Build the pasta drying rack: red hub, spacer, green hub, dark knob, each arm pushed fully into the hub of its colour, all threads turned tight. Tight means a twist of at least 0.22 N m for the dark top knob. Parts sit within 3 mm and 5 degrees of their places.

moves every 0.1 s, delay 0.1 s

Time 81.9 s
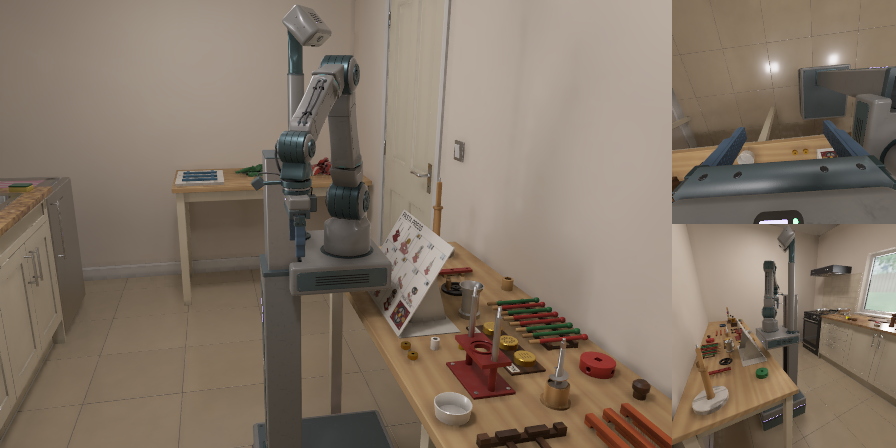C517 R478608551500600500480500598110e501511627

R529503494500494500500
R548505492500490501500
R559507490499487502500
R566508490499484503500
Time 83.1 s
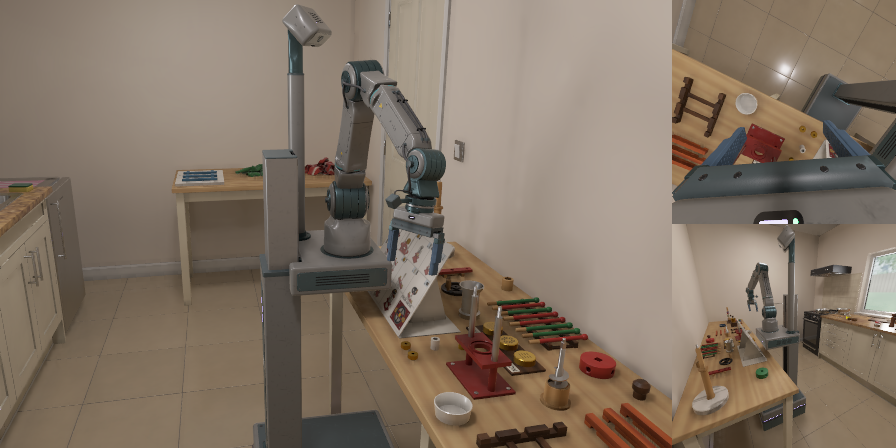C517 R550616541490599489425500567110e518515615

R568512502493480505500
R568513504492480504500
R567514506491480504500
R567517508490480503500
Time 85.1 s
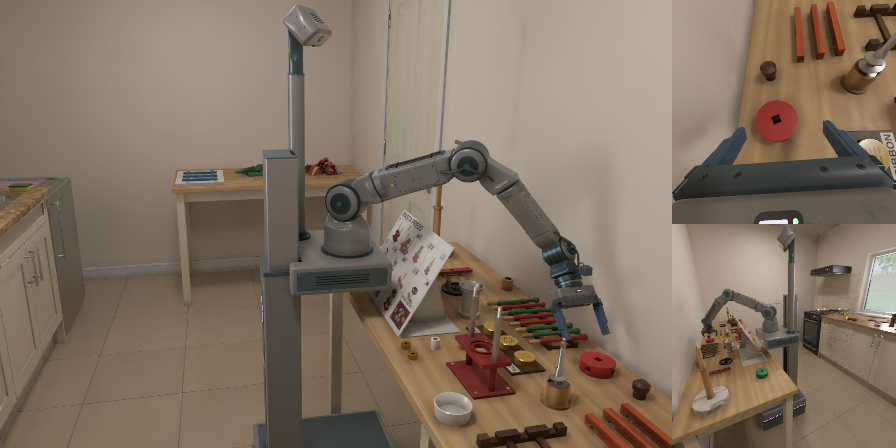C517 R666675569518577439404499471110e592569618

hold
R499500499
hold
hold
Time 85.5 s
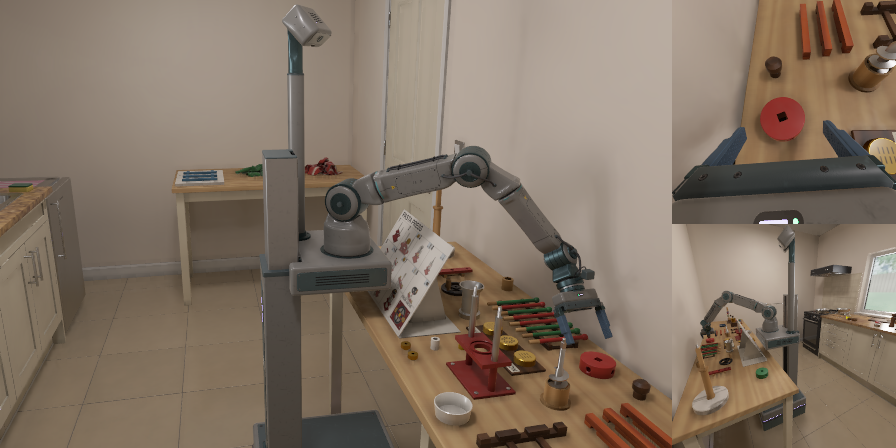C517 R667676569519577438404500471110e593571618

hold
hold
R500499499
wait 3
R504517491500499500500
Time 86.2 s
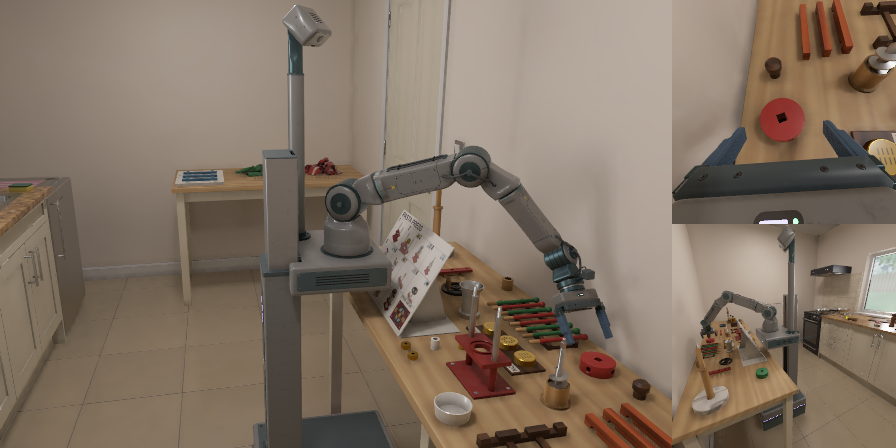C517 R667676569519577439404500471110e592571618

R509532481
R510538477500499500500
R509528480
R504516488
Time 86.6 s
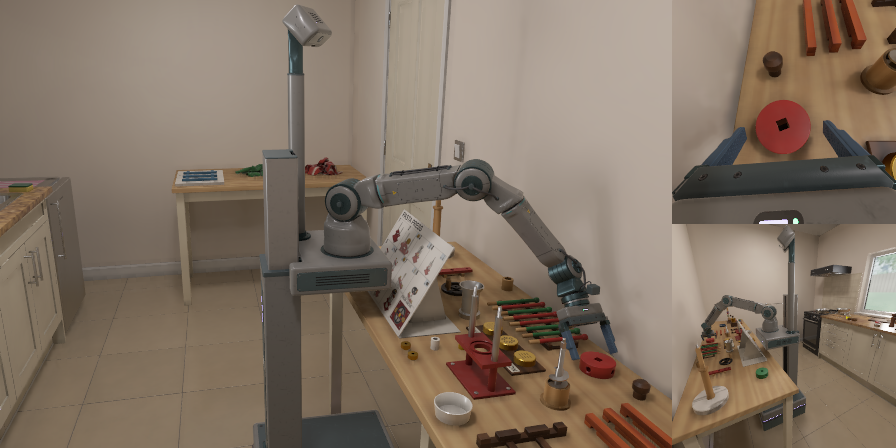C517 R669686563519577439405499470110e595581615

R502508493500500500460
R501502497500500500460
R500501500500500500460
R500500501500499499460
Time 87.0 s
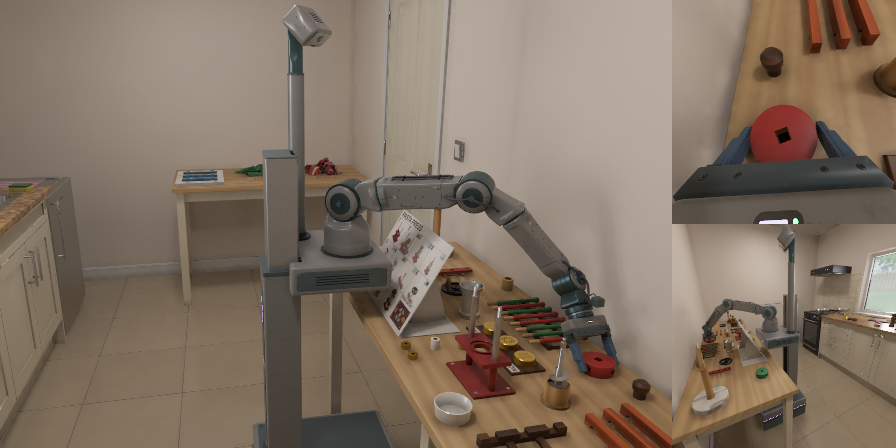C517 R670690559519577439405500470083e595587613

R500500501500499500490
R500500500500500500490
R500500500500501500490
hold
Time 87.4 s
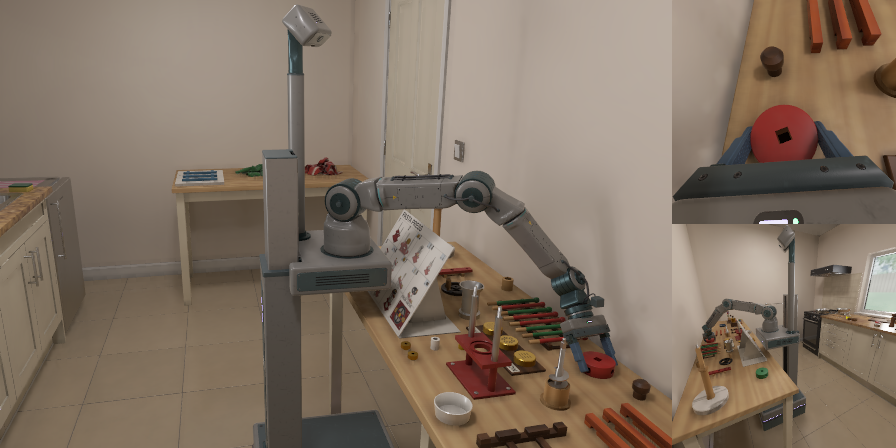C517 R670690559520577439405500469083e595587613

hold
hold
hold
R500488500
R499476502500499500500
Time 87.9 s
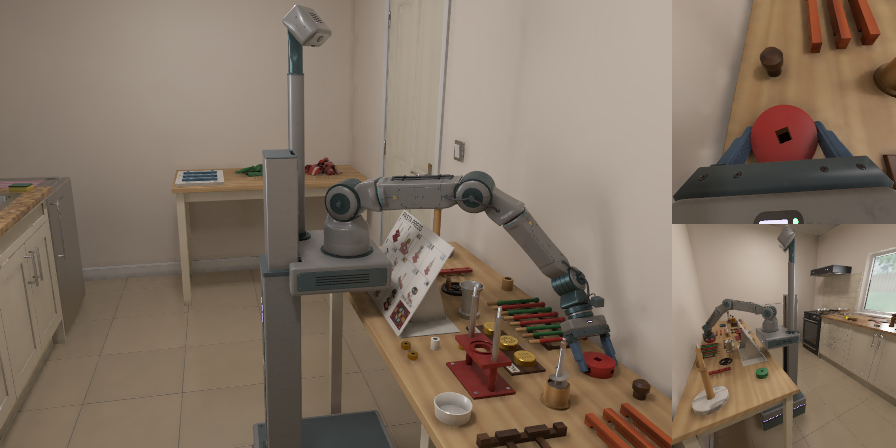C517 R670690559519577439405500469083e595587613

R496470513500497500500
R492473528500495500500e493462510
R488474545500492500500
R483473556500490500500
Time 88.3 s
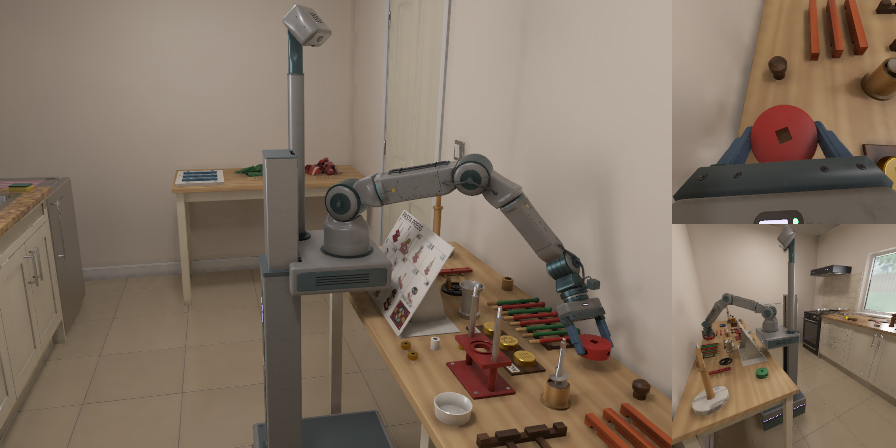C517 R669679567523577440407500464083e593576615

R480473562500489500500
R479474564500489501500
R479475564500489501500e483460530
R479476564500488500500
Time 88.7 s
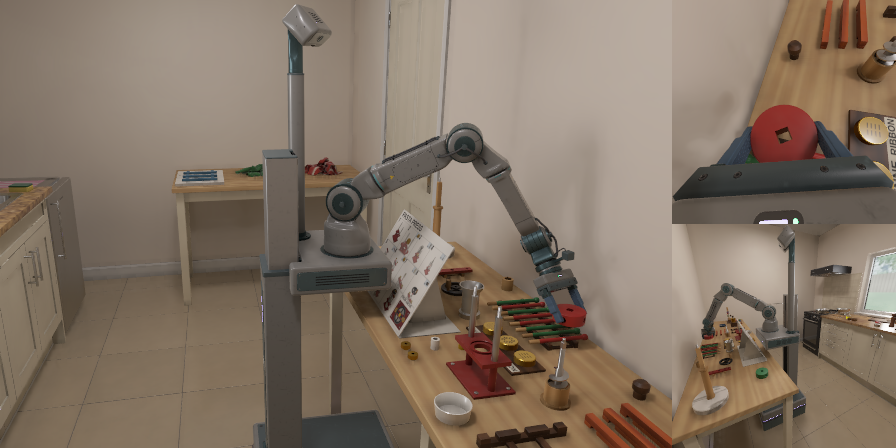C517 R660667595533577445414500448083e587552632

R478477564500488500500
R478479565500489501500
R477480565500489501500
R477480565500488500500
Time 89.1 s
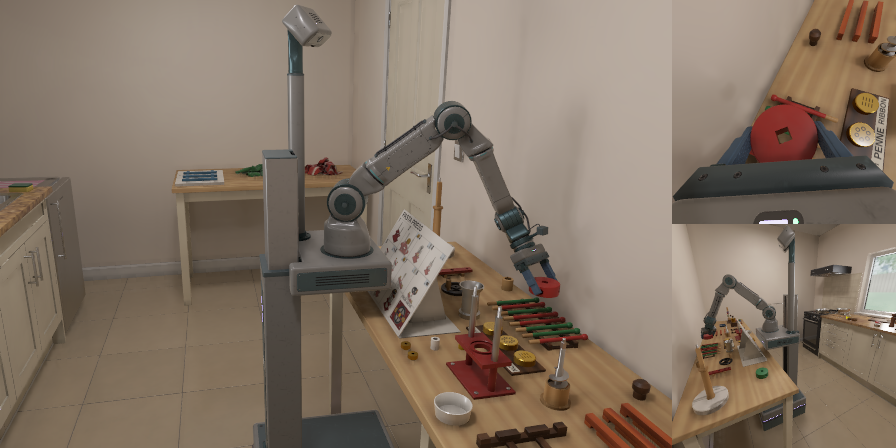C517 R652658622542577451424500435083e580539644

R476480565500488500500e479477522
R476481565500489500500e479480520
R476482565500489500500
R475483565500489500500
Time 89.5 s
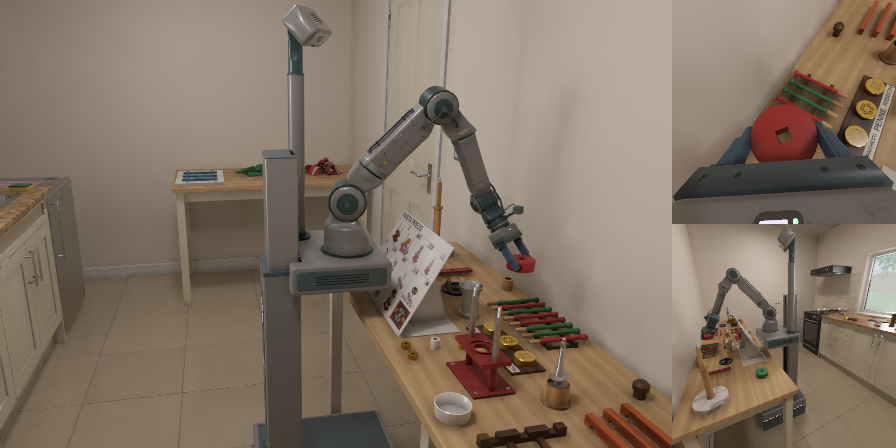C517 R643650649549576459436500423083e571531654

R474483565500489500500
R474484565500489501500
R473484564500489501500
R472485565500489500500
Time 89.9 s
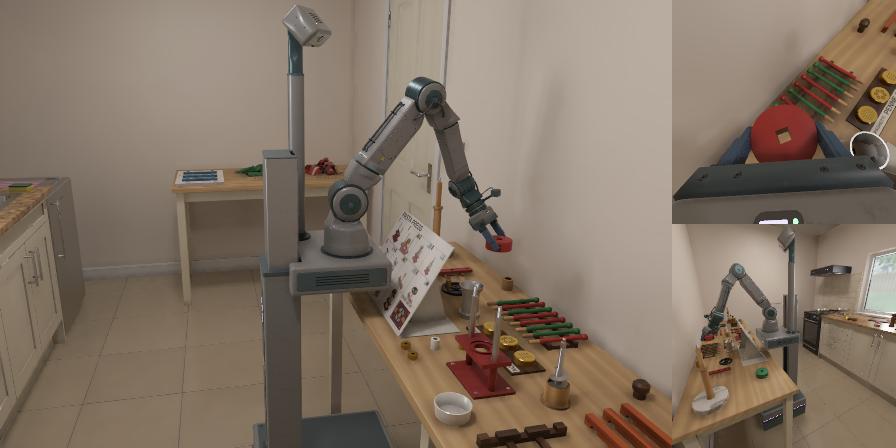C517 R634645673554577466447499415083e565527661

R472485565500489500500
R472487565501489500500
R471487564501489500500e490498517
R470488564500490500500
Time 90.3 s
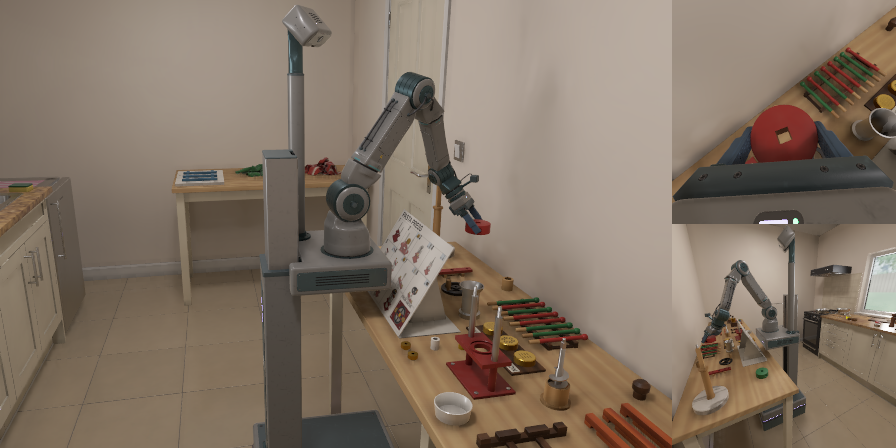C517 R623639699559577475461500408083e558524669

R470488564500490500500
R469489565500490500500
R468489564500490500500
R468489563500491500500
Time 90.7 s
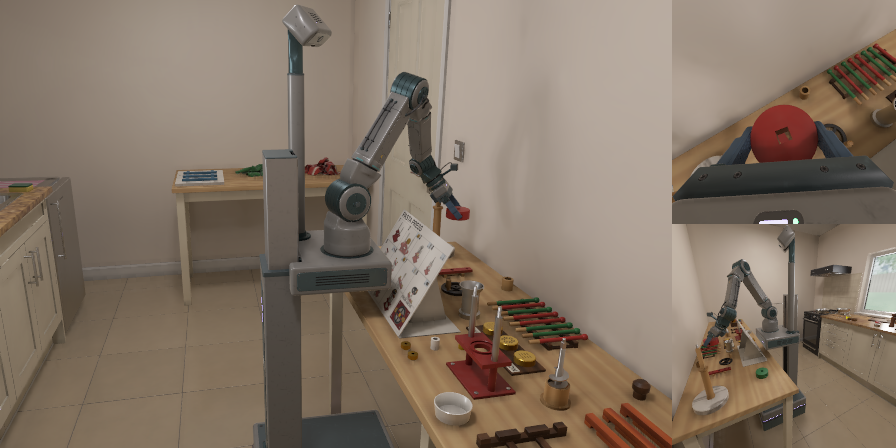C517 R609633730562577484476499403083e555525680

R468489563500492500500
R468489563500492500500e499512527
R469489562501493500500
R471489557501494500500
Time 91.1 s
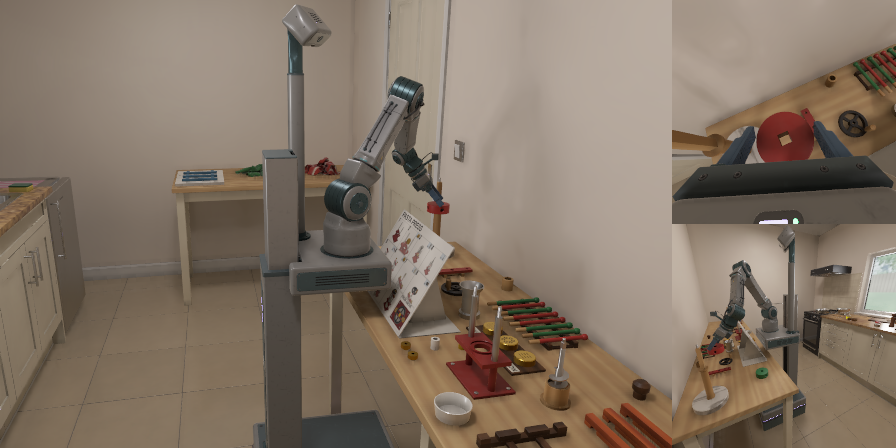C517 R597629756564577491487499401073e554529692

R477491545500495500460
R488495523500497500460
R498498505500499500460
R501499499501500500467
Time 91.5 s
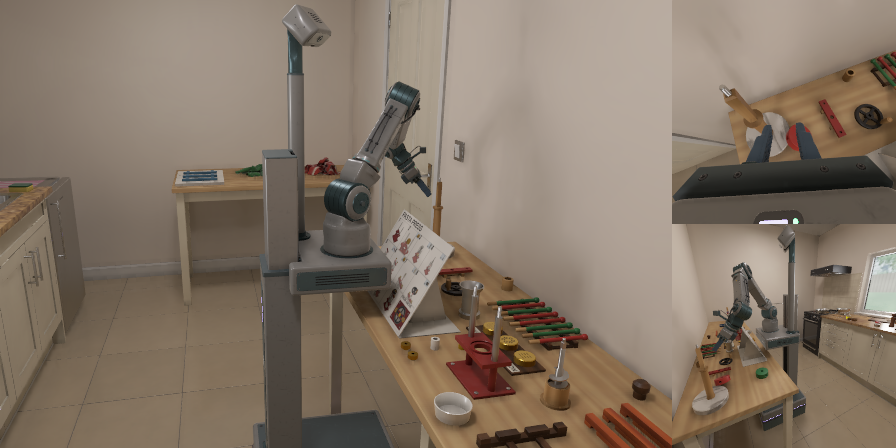C517 R591627768564577494491499400021e553532698

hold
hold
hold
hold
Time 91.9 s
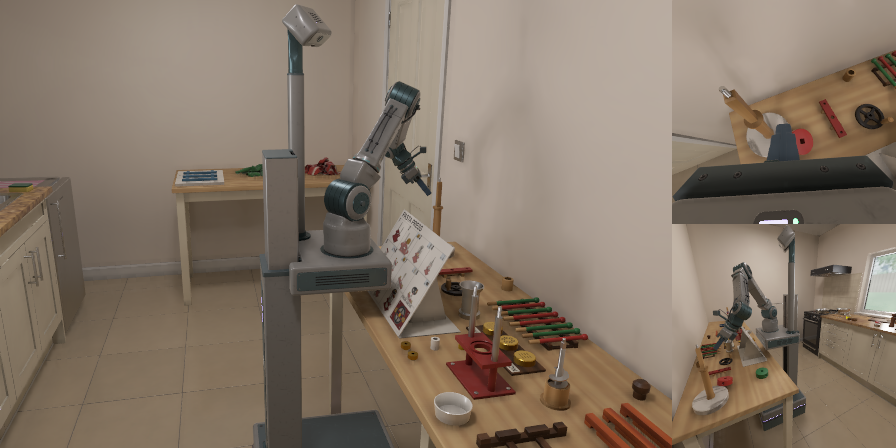C517 R591626768564577494491500400000e553532698

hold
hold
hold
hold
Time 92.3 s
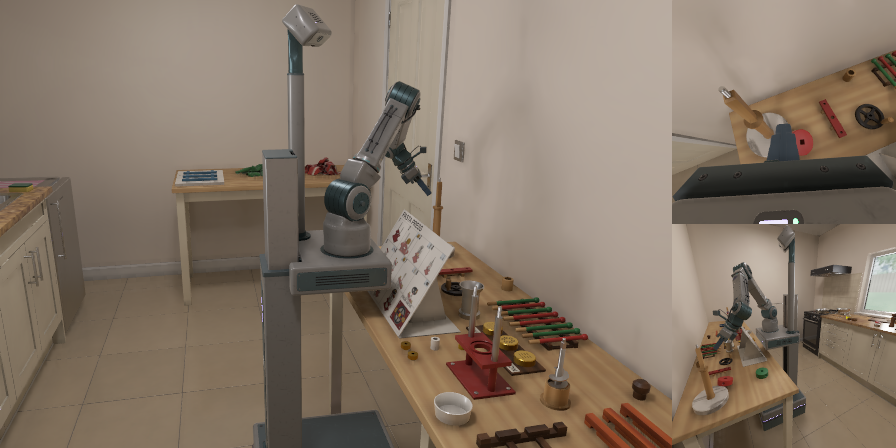C517 R591626768564577494491500400000e553532698

R498513496503499499540
R496528492506498498540
R494546487509496496540
R493557484511495495540
